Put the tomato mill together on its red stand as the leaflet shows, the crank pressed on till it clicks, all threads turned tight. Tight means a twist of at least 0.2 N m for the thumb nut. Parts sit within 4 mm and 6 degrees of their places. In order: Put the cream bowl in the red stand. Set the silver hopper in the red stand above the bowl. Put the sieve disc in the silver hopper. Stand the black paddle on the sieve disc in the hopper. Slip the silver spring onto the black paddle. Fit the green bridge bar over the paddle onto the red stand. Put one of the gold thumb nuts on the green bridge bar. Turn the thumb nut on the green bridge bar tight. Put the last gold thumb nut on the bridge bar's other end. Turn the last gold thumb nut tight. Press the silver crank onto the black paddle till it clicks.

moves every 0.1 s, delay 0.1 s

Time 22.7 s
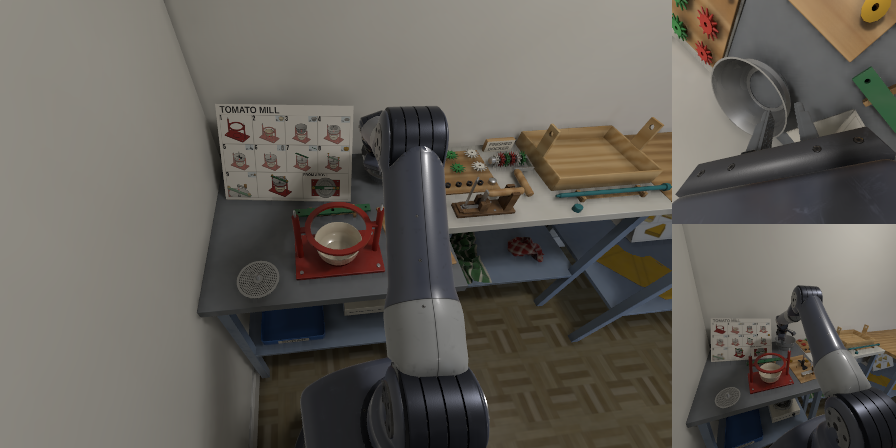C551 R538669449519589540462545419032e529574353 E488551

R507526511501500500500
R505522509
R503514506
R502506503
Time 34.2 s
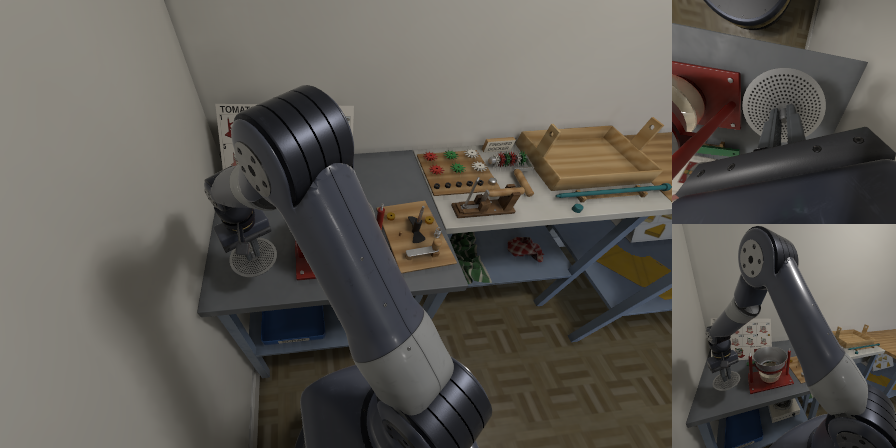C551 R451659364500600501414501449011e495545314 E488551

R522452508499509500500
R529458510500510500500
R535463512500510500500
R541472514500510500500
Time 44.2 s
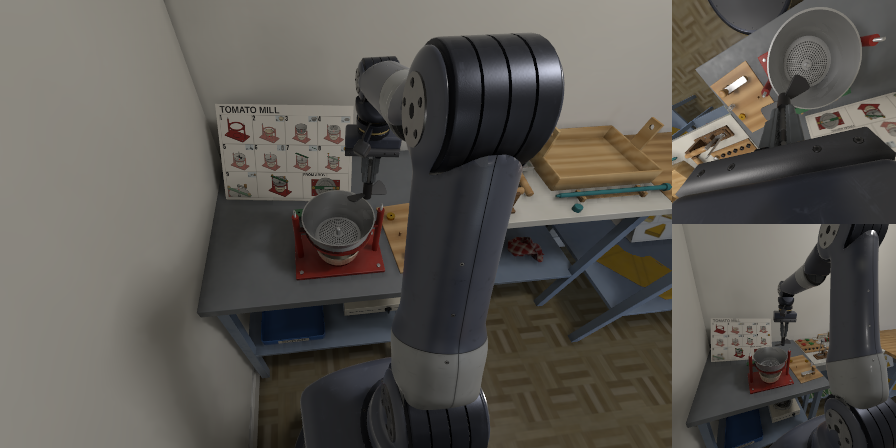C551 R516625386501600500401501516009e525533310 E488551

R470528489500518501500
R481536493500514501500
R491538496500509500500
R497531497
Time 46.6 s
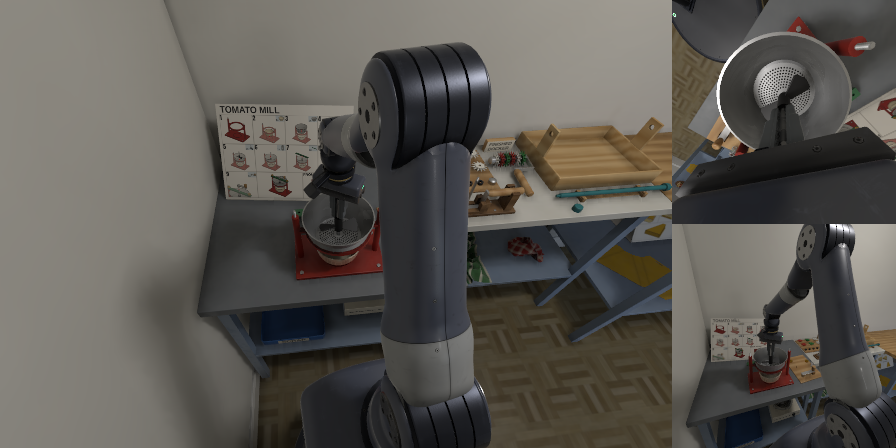C551 R504650382500600500409500542009e520539319 E488551

R500505499
R501505499
R501505499
R501504499
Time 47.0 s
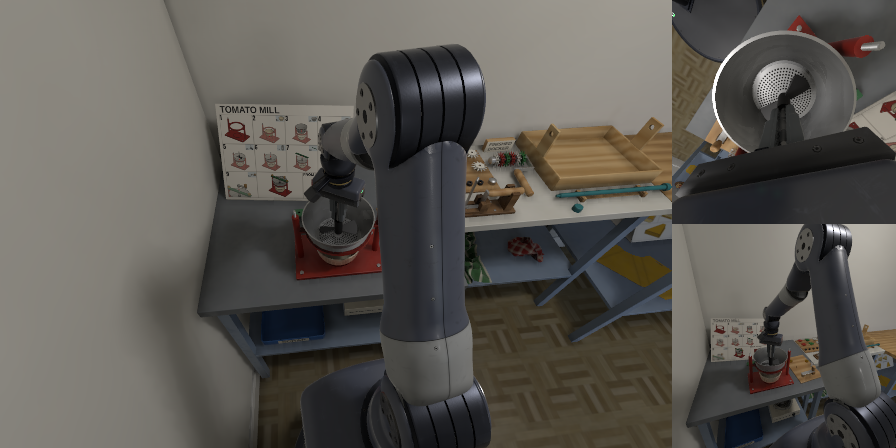C551 R504652382500600500409500542009e519540320 E488551

R501504500
R500504500
R500504500501500501519
hold
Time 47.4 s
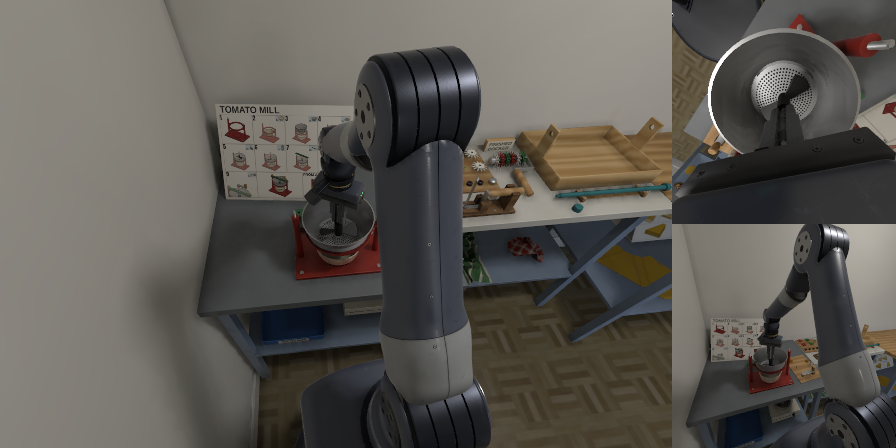C551 R503654383500600500409500542011e519541321 E488551

R501500499500500500500
R501499499
hold
hold
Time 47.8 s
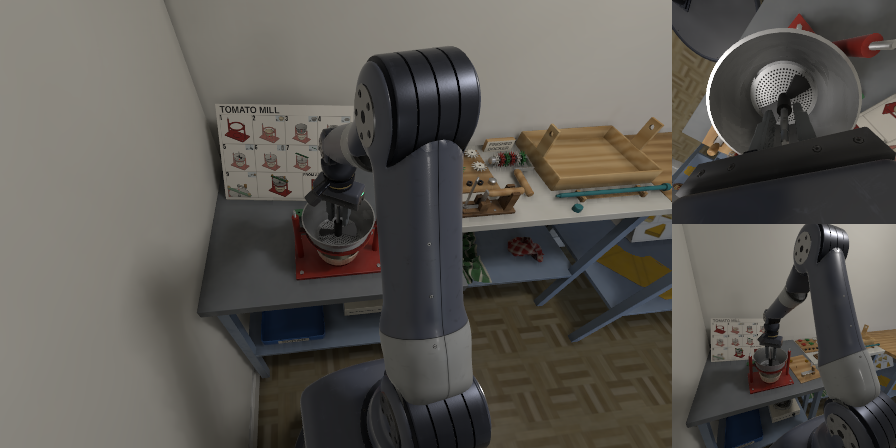C551 R504654383500600500409500542028e519541321 E488551

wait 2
R501491499
R501480499
R500467499
R502459500500500500506
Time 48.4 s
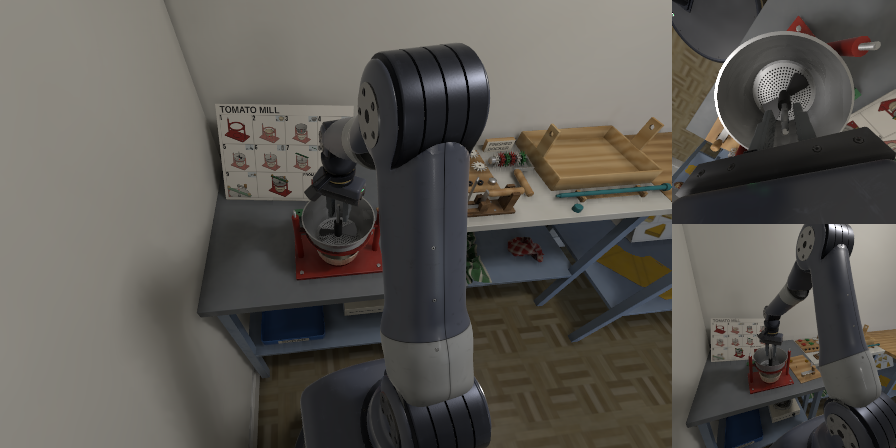C551 R504647382500600500409500542028e520538317 E488551

R510461502
R522471505500499500500
R538486507500498500500
R551499510500497500500
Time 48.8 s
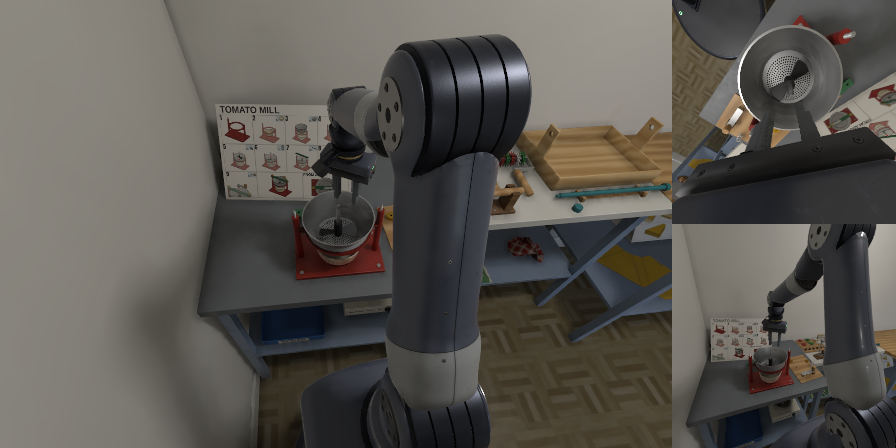C551 R513634384500600501409500540034e525535312 E488551

R558508512500497500500
R559513512500497500500
R558516512500496499500
R557519512500496499500
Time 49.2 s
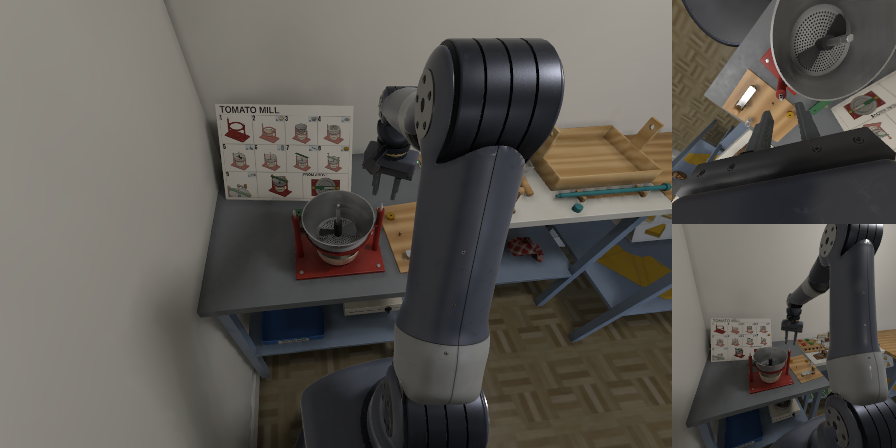C551 R537639389500600500407500536034e534537318 E488551

R556522512500496500500
R554524511500496500500
R550528510501496499500
R548533510501496499500
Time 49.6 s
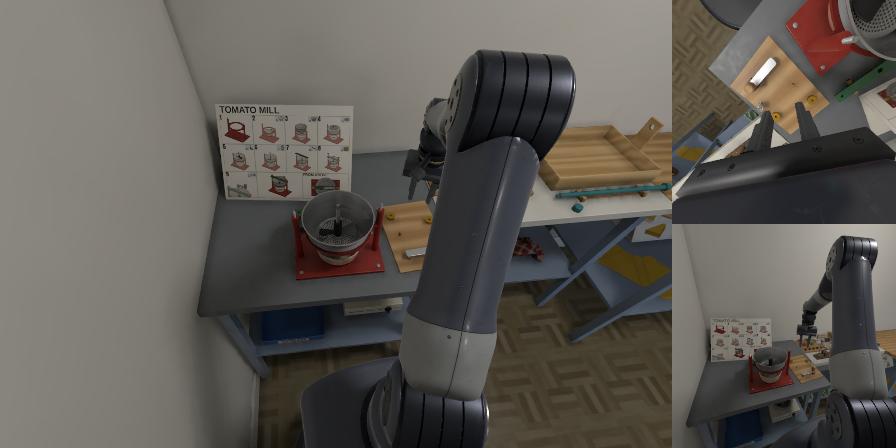C551 R561650394500600500405499530034e545545327 E488551

R542539508500497499500
R537545507500497499500
R525547505
R515544502501499500500
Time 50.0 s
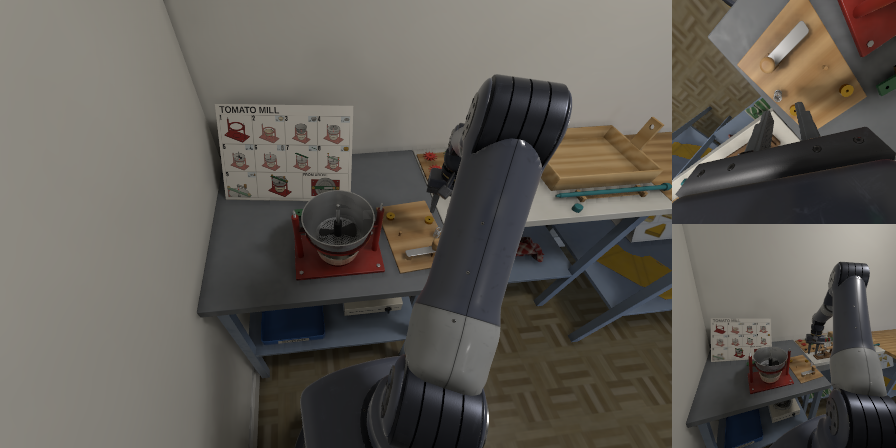C551 R577669398500600500403500526034e555557337 E488551

R506533500
R502521499
R500509499
hold
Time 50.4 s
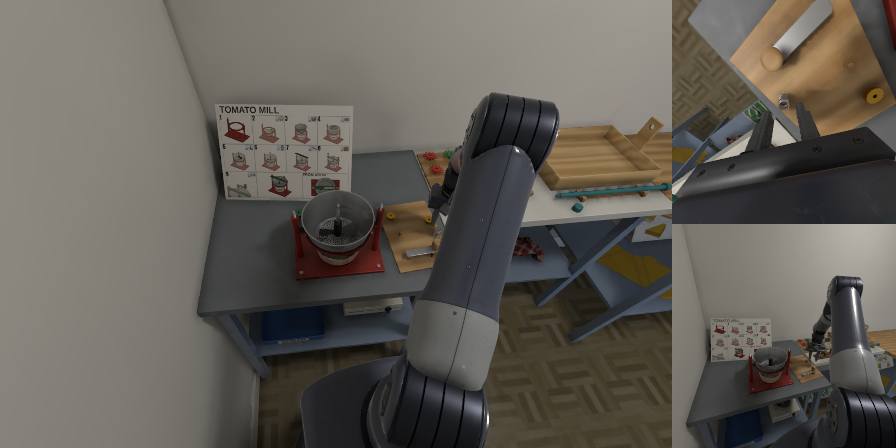C551 R579679398500600501403500525034e557563341 E488551

R499500499
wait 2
R500499499
hold
R499499499
hold
